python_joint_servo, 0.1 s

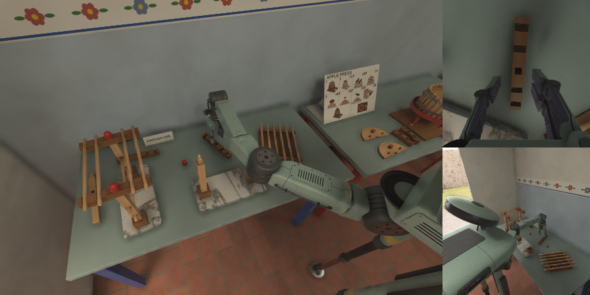R joints -33 94 90 55 88 89 -28, 909 70 831, 6 0 -100, 11 -99 0, 53. Torso joints 619. Base. Camera 349 509 1590, 49 -41 -76, -64 -77 0
arm.servo_j([-0.581, 1.639, 1.576, 0.953, 1.537, 1.549, -0.486])
arm.gripper.move(0.053)
torso.move(0.619)
base.move(0.000, 0.000, 0.000)

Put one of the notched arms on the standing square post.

arm.servo_j([-0.496, 1.619, 1.590, 0.796, 1.524, 1.585, -0.353])
